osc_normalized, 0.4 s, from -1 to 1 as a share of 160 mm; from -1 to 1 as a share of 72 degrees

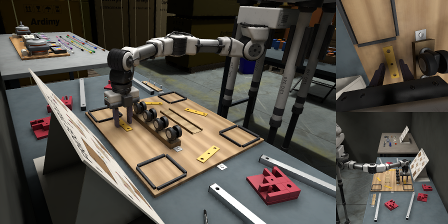R 899 -38 15, 0 0 -100, -100 1 0, 39. Base. Camera 1232 610 420, -57 -69 -45, -78 62 5

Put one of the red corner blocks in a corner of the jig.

[-0.001, -0.014, 0.453, 0.000, 0.001, -0.007, -0.85, 0.000, 0.000, 0.000]
